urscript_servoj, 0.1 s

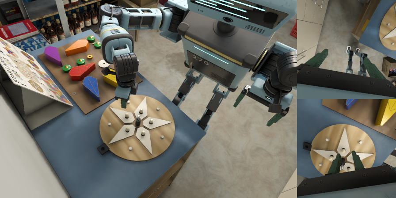R joints 133 35 -92 94 -81 93 -56, 548 -175 104, 0 0 -100, -91 -40 0, 34. L joints 157 57 -89 122 -58 104 -111, 377 251 238, 0 0 -100, 0 -100 0, 110. Torso joints 325. Base. Camera 934 151 784, -53 -30 -79, -59 80 9
servoj([2.3256, 0.6186, -1.6102, 1.6328, -1.4150, 1.6277, -0.9714]) # right
rq_move(177) # right
servoj([2.7393, 1.0004, -1.5602, 2.1257, -1.0102, 1.8232, -1.9408]) # left
rq_move(0) # left
set_torso([0.325])
set_base([0.000, 0.000, 0.0000])

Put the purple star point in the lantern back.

servoj([2.3507, 0.7725, -1.6370, 1.6734, -1.4094, 1.6364, -1.0084]) # right
servoj([2.7425, 0.9992, -1.5583, 2.1230, -1.0077, 1.8267, -1.9408]) # left
set_torso([0.323])
set_base([0.000, 0.000, -0.0003])
